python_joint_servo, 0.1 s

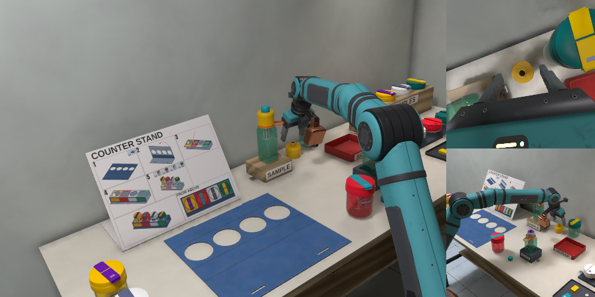R joints 18 28 71 8 59 160, 981 -263 889, 39 0 -92, 0 -100 0, 76. Camera -263 613 1534, 83 -38 -41, -46 -88 -10
arm.servo_j([0.306, 0.493, 1.235, 0.138, 1.032, 2.790])
arm.gripper.move(0.076)

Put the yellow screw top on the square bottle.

arm.servo_j([0.307, 0.494, 1.238, 0.139, 1.031, 2.787])
